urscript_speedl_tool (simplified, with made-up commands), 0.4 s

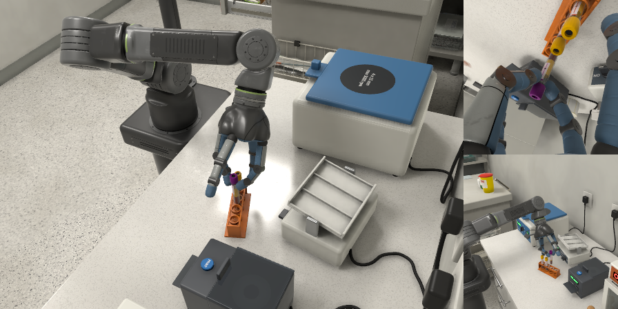R -48 597 558, -25 85 -47, 87 -1 -49, 7, tips 0 -10 146, 90 0 145, 0 14 146, -90 0 145. Camera 1628, -6 69 73, 100 9 0

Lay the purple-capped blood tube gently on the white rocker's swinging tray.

speedl(in_tool([-0.028, 0.066, -0.098, -0.37, -0.04, 0.79]), a=5)
rq_move(255)
set_thumb([0.000, 0.000, 0.000])
set_index([0.000, 0.000, 0.000])
set_middle([0.000, 0.000, 0.000])
set_ring([0.000, 0.000, 0.000])
